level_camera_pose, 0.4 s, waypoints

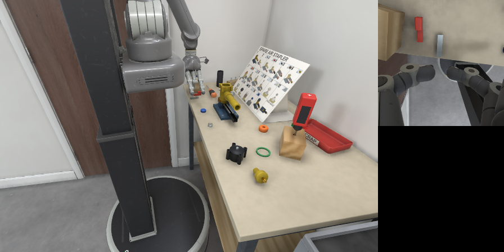R 9 400 1027, 1 100 -5, 27 -5 -96, 17, tips 0 -21 158, 30 119 162, 0 19 160, -30 123 159. Base. Camera 1295, -1 54 84, 100 1 0
R502600507501600495527495404017t500500500i500500500m500500500r500500500 B500500500

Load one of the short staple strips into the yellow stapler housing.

R502616506502600495525495403017i500506494r500502498
